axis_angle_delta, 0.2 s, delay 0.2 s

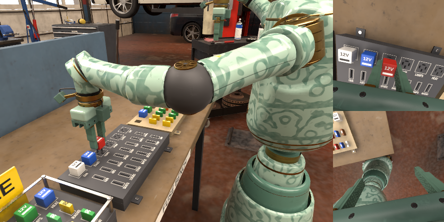R 331 -241 300, 0 0 -100, 0 -100 0, 110. L 549 417 79, -1 0 -100, 0 -100 0, 27. Base. Camera 172 838 427, 33 -84 -43, -93 -36 -1

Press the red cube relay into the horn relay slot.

right position: 0.0 0.0 0.0
left position: 0.0 0.0 -1.1; gripper: 0.0
base: 0.0 0.0 0.0
